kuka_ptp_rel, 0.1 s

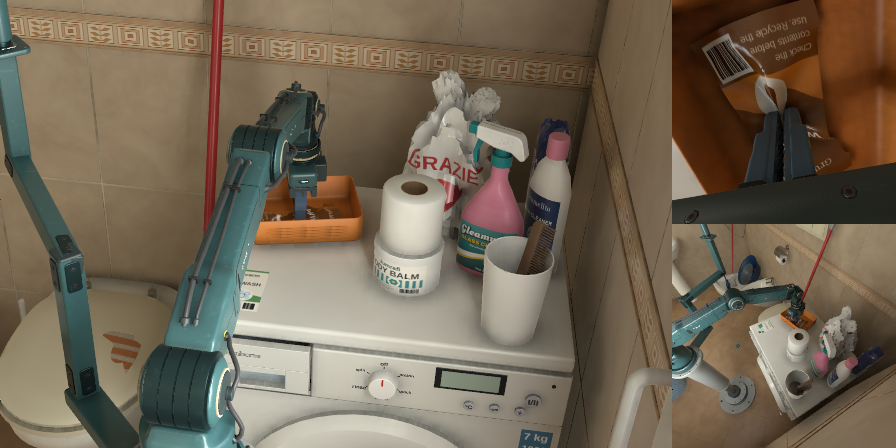R joints -43 69 40 0 68 73, 489 456 23, 3 3 -100, 50 87 5, 4. Camera -379 -727 958, 53 65 -55, 79 -61 4

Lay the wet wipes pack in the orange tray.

GRIP(29.8)
